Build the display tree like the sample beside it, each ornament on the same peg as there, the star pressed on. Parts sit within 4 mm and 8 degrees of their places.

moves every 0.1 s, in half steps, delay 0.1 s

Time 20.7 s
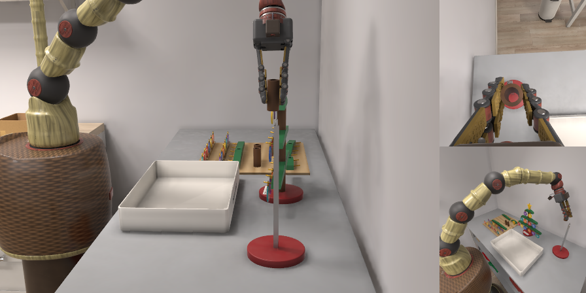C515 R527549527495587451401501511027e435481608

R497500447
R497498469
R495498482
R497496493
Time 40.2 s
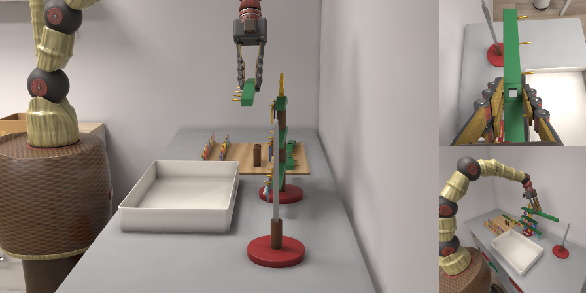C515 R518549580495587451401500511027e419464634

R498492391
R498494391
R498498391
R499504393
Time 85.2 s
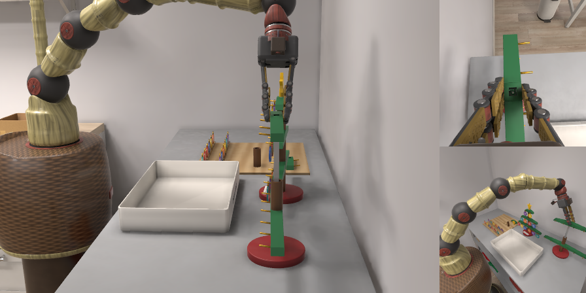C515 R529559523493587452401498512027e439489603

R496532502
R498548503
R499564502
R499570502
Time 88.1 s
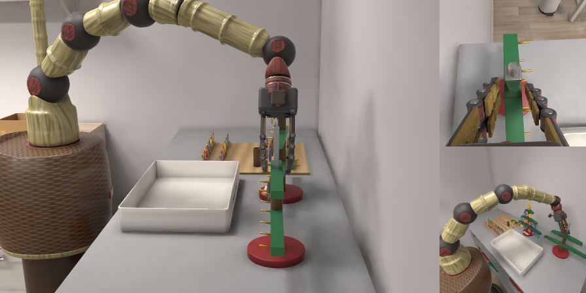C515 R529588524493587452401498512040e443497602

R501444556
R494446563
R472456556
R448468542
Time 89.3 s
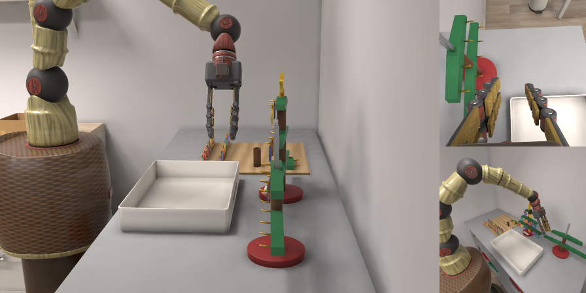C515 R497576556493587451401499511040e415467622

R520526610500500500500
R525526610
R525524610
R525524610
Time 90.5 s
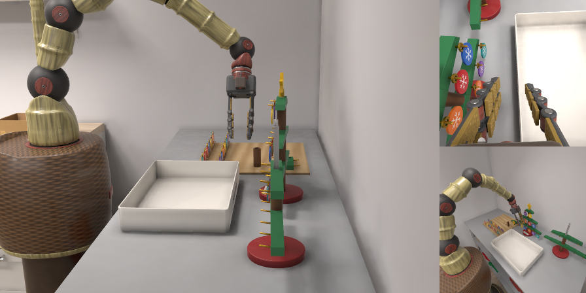C515 R512594625493586450401499511040e428475649

R525526606501500498500
R524524605
R524526605
R524526605
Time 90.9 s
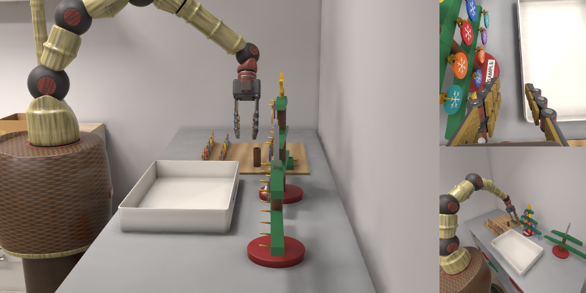C515 R518600648494586450401499512040e434483660

R525528606
R527526604
R525528603
R522530601
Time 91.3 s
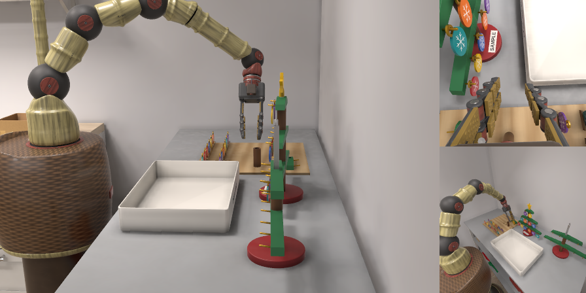C515 R524606671493586450401499512040e441493672

R521528591
R519526580
R514520565
R511516548
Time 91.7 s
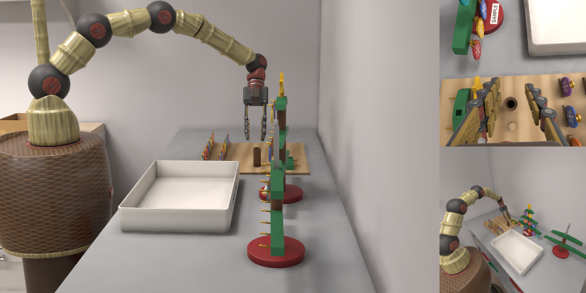C515 R529613690493586450401499512040e446505683

R506508531
R502504518
R500500507501500498500
hold
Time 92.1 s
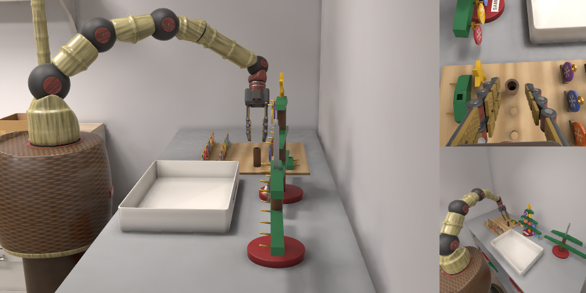C515 R530615697494586450401500512040e448511688

hold
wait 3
R499496494
R497496493
hold
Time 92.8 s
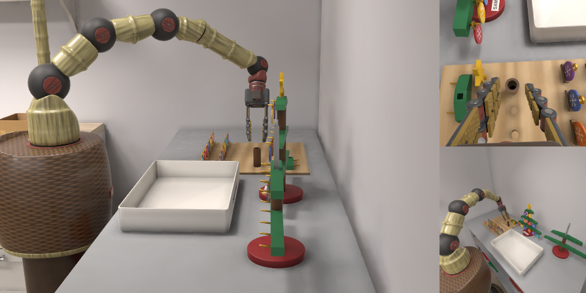C515 R530615697494587450401500512040e448511688

R498496496
hold
hold
R496502495
R497510491
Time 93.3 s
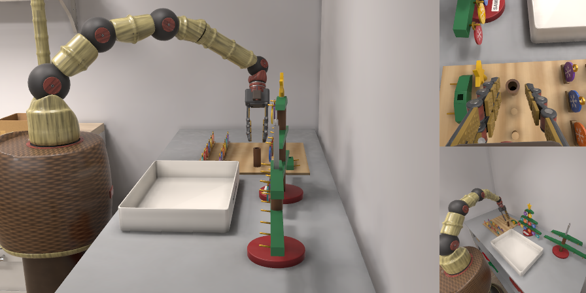C515 R530615697494587450401500512040e448511687

R497526486
R498542482
R497552479500498500500
R496552481
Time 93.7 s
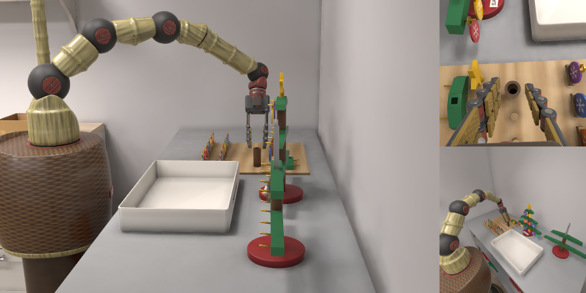C515 R530623694494587450401500512040e449513687

R496544485
R495534489
R496522492
R497514493
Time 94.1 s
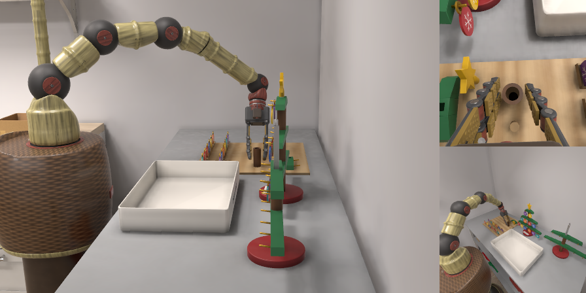C515 R530632691494586450401500511040e451518686

hold
hold
R498496499501500498481
hold
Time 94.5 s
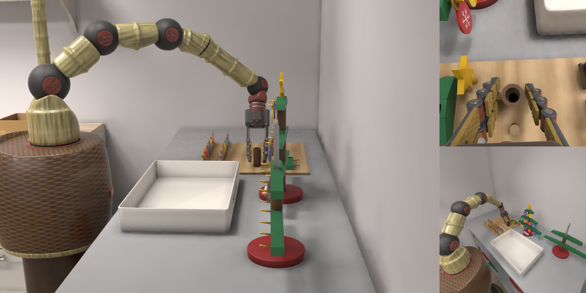C515 R530634691495587450401500511040e451519686

hold
hold
hold
hold
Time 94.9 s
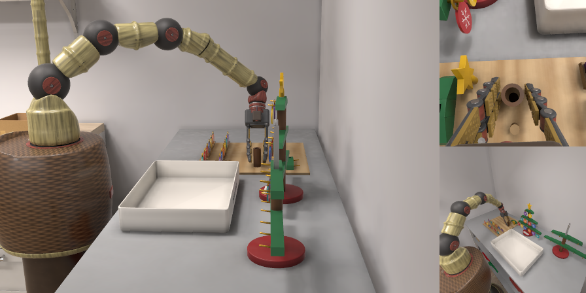C515 R530634691495587450401500511037e451519686

hold
hold
hold
R497496498500500500493
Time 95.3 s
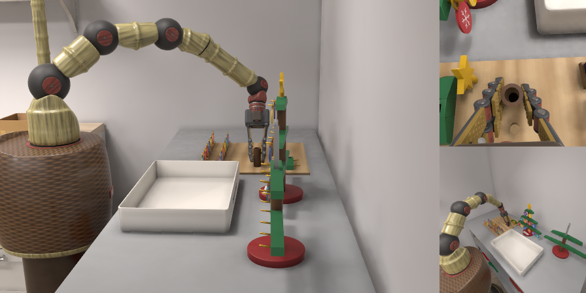C515 R530634691495587450401500511027e451519686

R497496498500500500504
hold
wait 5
R498486496
R498474496
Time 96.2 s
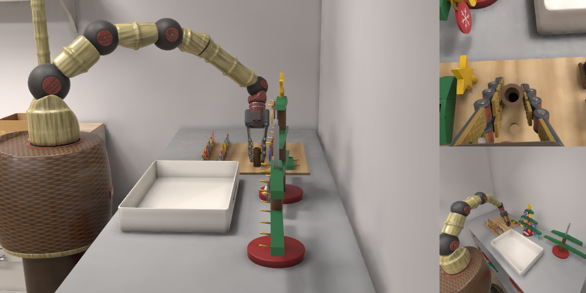C515 R530634691495587450401500511027e451519686

R498456499
R497442498
R498420499
R498402496
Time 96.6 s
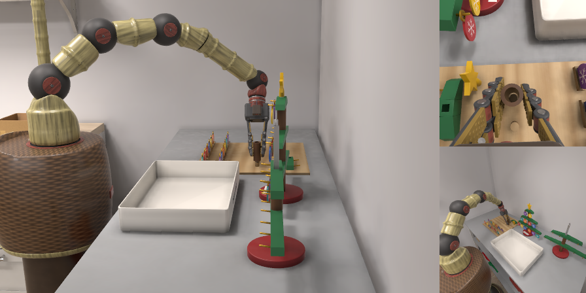C515 R530626691495587450401500511027e449514685

R494390487
R491390474
R485398454
R478408432
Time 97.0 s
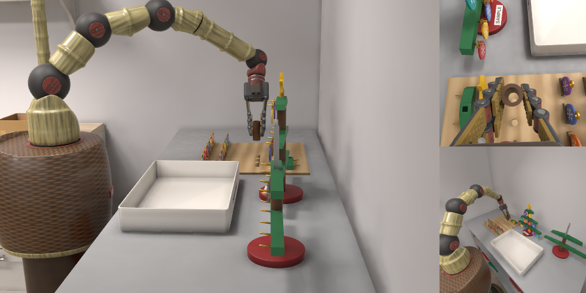C515 R529605689495587451401501510027e444501682

R473428410
R470446401
R469458395
R470460393
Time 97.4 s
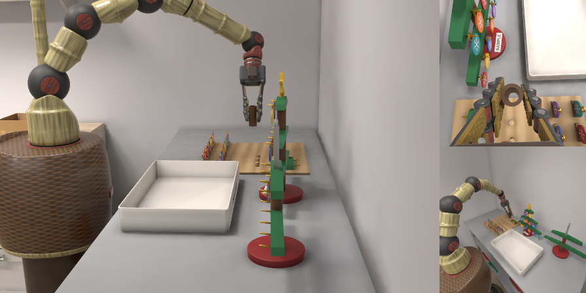C515 R524590672495587451401501511027e437486672

R468462392
R468462392
R471462392
R476462392
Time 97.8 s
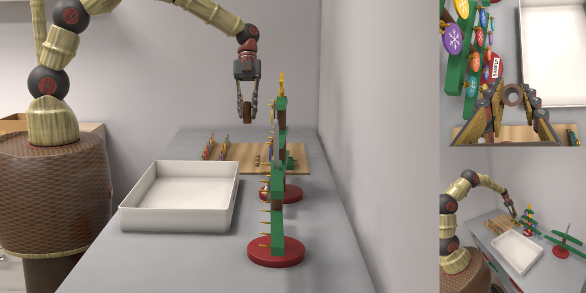C515 R518583650495587451401500511027e429476660

R481462391
R484462391
R489460390
R494460390498500499500
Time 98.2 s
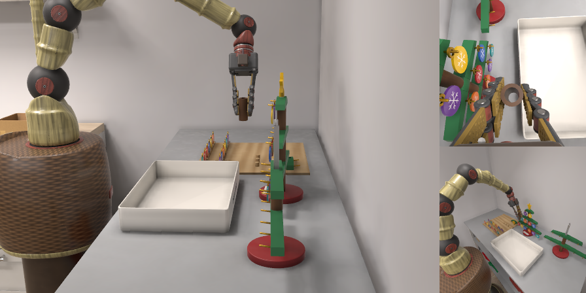C515 R515575627495587451401500511027e423470650

R497462390
R499462389
R507460389
R510462391
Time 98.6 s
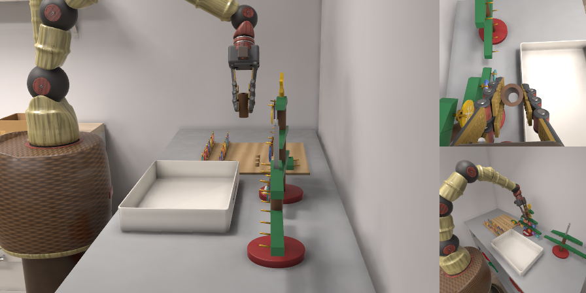C515 R514568604495587451401501511027e420467641

R514464392
R519464392
R521462394
R522462395
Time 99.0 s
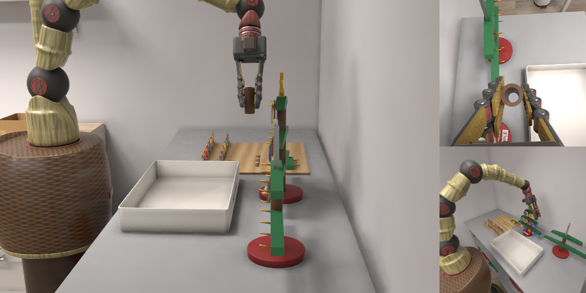C515 R518561581495587451401500511027e422468632

R522462395
R522464395
R521468394
R516472393
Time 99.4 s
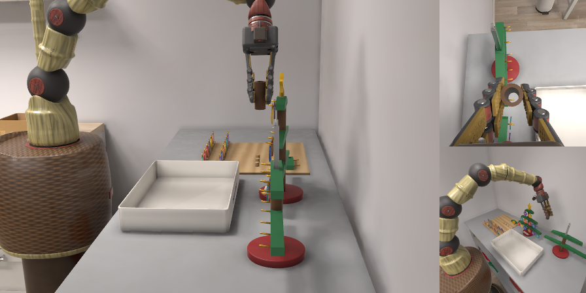C515 R523553558495587451401500511027e427472622

R513478391
R511484394
R506490401
R503496413
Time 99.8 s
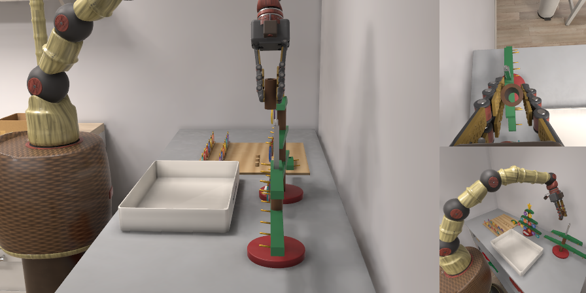C515 R527550534495587451401500511027e434480611

R499498430
R497500447
R495498468
R496498481
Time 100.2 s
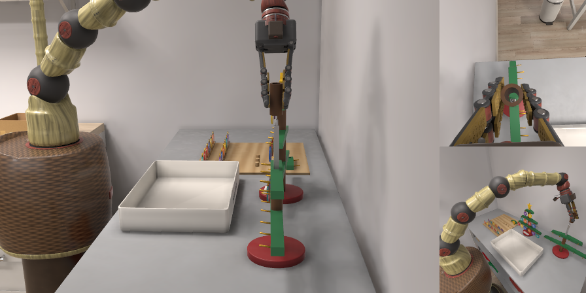C515 R528550518495587451401501511027e437487602

hold
R497498501
hold
hold
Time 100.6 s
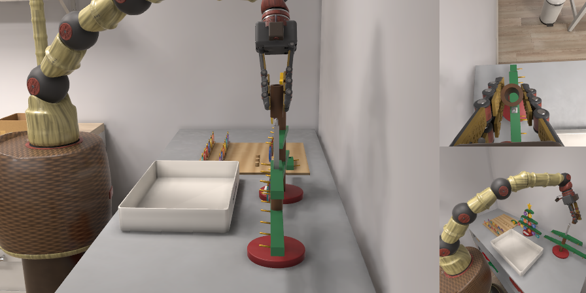C515 R528550515496587451401501511027e438489600

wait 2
R496496507
hold
R496494507
R497494505501500498500
hold
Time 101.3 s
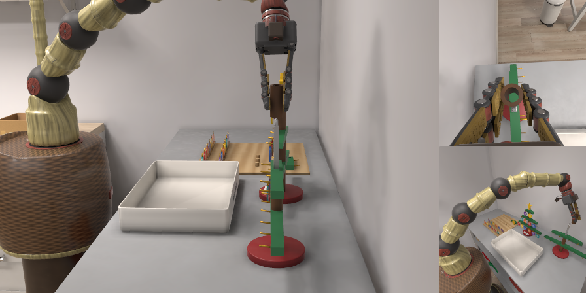C515 R528550516496587451401501511027e437488601

hold
R497498508
R497500515
R499504523
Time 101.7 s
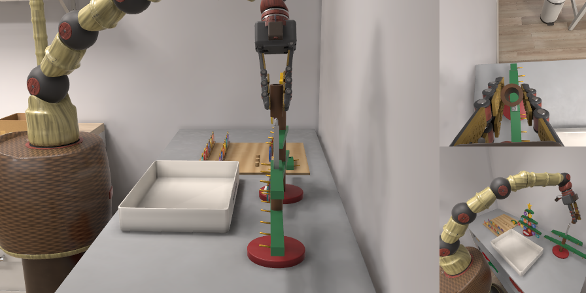C515 R528550516496587451401502511027e437488601

R498506528
R499512523
R497518512
R498516503
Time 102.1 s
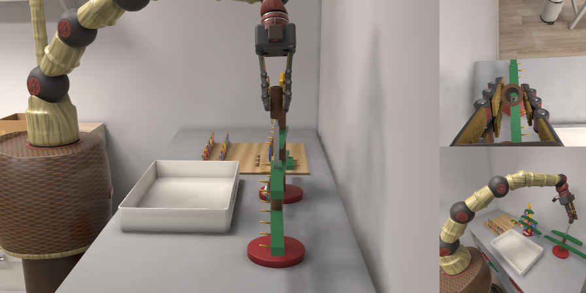C515 R528552521496587451401502511027e437486603

R497510501
R496508502
R495506504
R497504505
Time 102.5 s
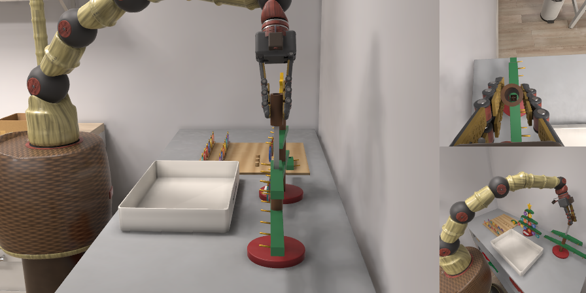C515 R528556521496587451401501511027e437487603

R498504503
hold
hold
R496496502
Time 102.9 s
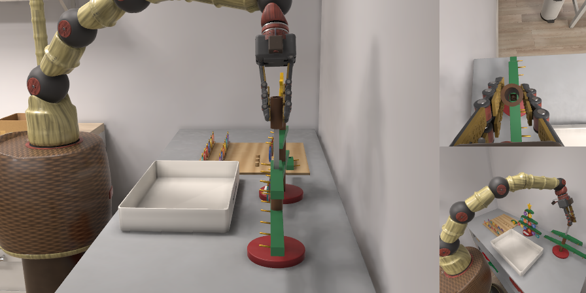C515 R528558521496587451401501511027e437487603

hold
hold
R496500502
R496508502
R496524502
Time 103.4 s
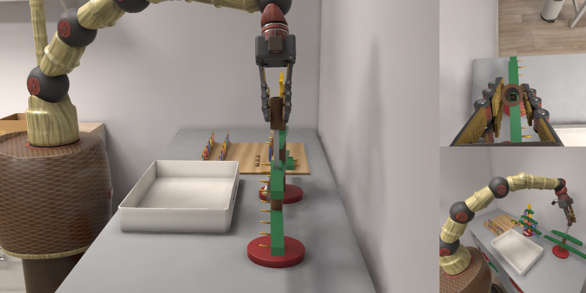C515 R528558521496587451401501511027e437487603

R499542502
R499556502
R499564502
R498560503
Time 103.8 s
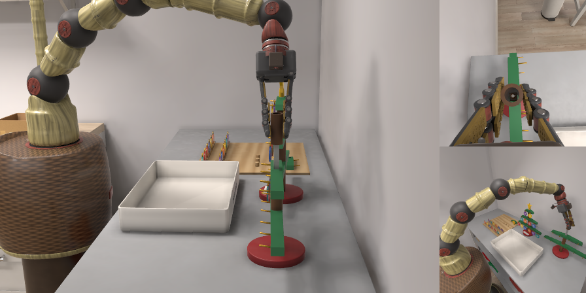C515 R528569521496587451401501511027e438490603

R498550503
R498536503
R498524503
R498516503
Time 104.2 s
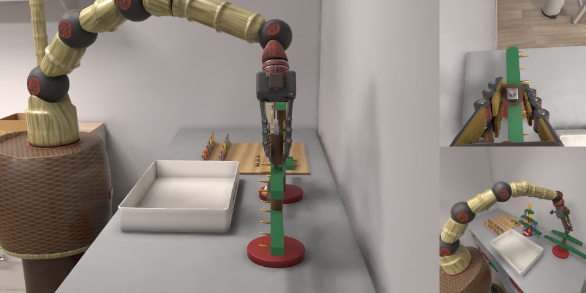C515 R529579521496587451401501511027e440493602

R498510503
R499506502
hold
hold
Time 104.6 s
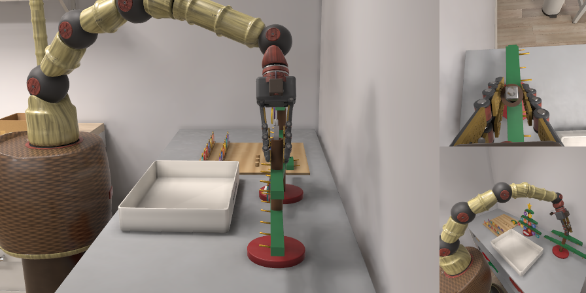C515 R529582521496587451401501511027e440494602

R498500503500500500513
hold
hold
hold
hold
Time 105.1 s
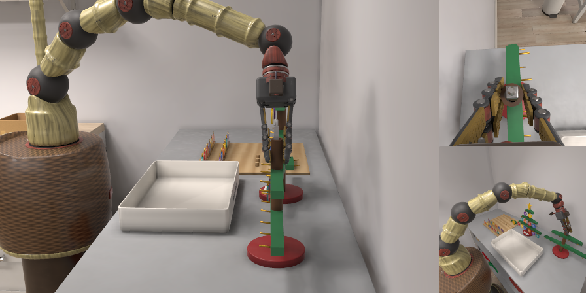C515 R529582521496587451401501511031e440494602

hold
R494492501
hold
hold
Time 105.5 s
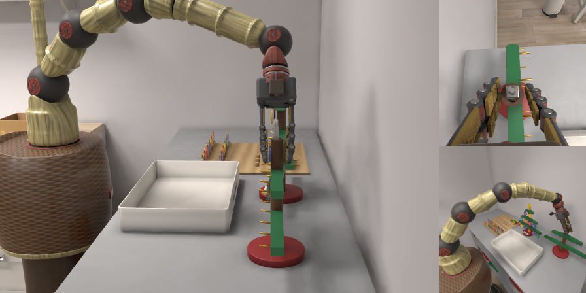C515 R529582521496587451401501511040e440494602

hold
R497488508
R497476515
R500462529
R501454542
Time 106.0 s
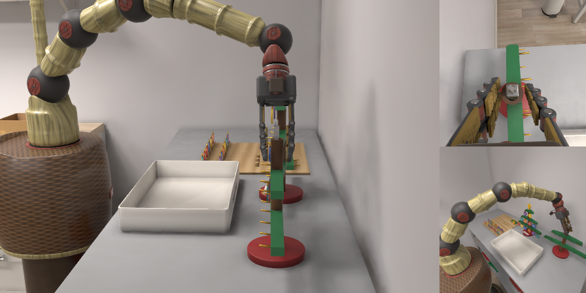C515 R529580522496587451401501511040e440493602

R501448556
R495446562
R478456555
R453468541500500500500
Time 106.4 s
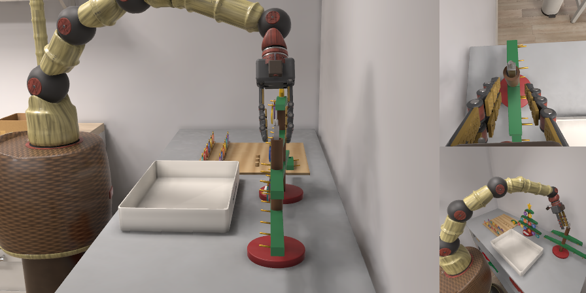C515 R529571532496587451401502510040e437486608

R425480529
R404484525
R393488530
R397492539504500501500
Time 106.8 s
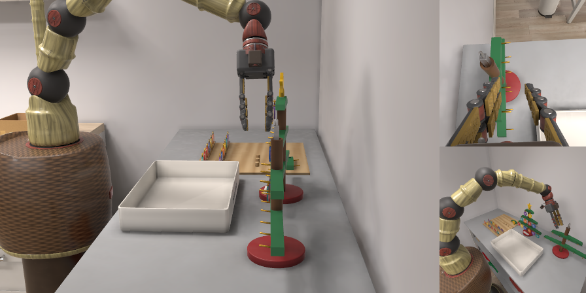C515 R515567539497587450401502510040e425474614

R417500555509500501500
R441510571512500501500
R472520592516502501500
R496526603519502501500
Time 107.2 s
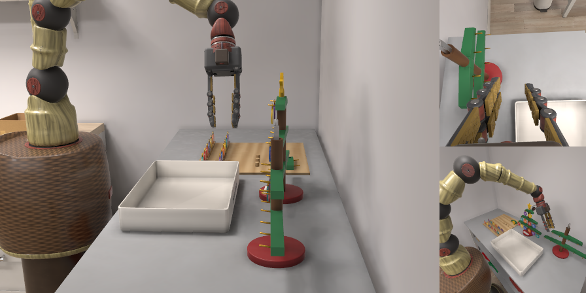C515 R498567550498589454400502510040e410464621

R513530610520500499500
R520532610520500499500
R523528609522500500500
R525528610523500498500
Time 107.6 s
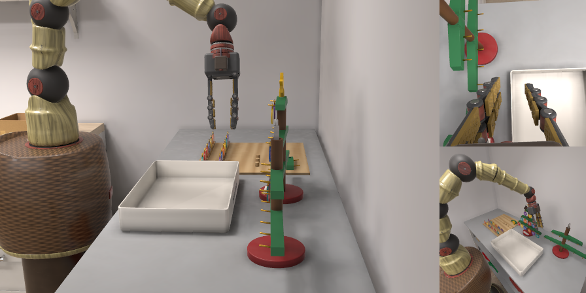C515 R499573572498594466401502510040e410463626

R525530610521500497500
R525532610521500497500
R525530610523500498500
R525530610523500498500
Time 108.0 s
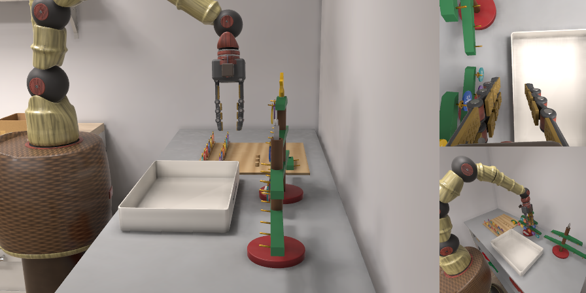C515 R504580594499598480401501510040e413464630

R525530610521500497500
R526530609521500497500
R525528610521500497500
R525530610521498497500
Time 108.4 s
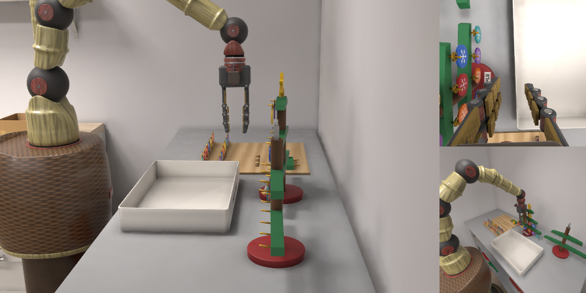C515 R509587617500600494401501511040e418467635

R526530609521498497500
R524530608523500498500
R526530609524500497500
R525530610522500496500
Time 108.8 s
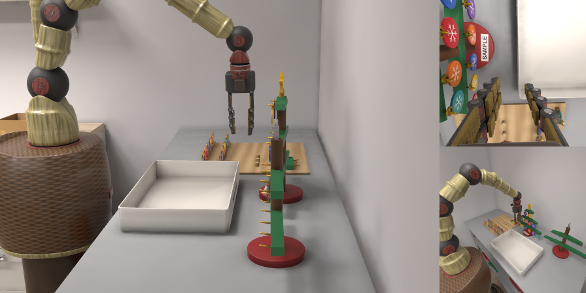C515 R514594640501600508401500510040e423471639

R524530608521500497500
R526528609521500497500
R535530605521500497500
R545530598518500498500
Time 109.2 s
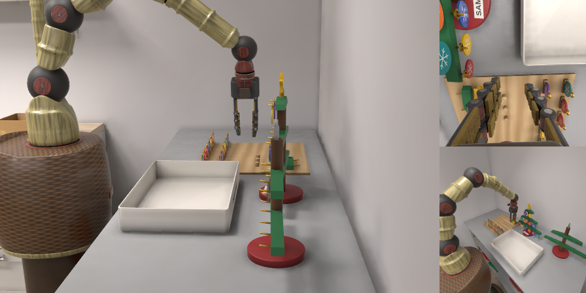C515 R519600662502598521401500510040e429476645

R563530585516500498500
R579530572511500498500
R592528557507500497500
R597524546
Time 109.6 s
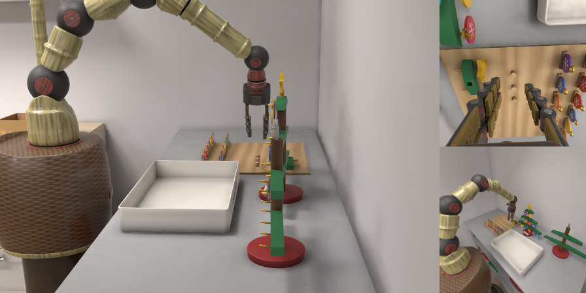C515 R532607680502595531401499510040e440486651

R593522531
R582522518
R567520508
R551518503
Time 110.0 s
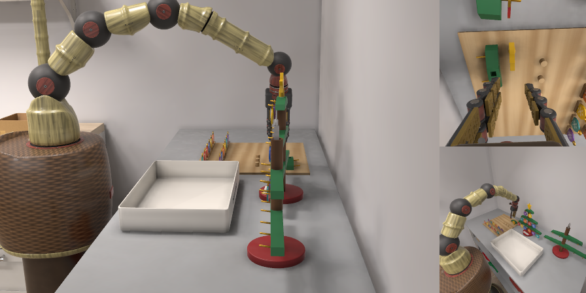C515 R551613688502595531401499510040e453502654

R534512499
R521506497
hold
hold
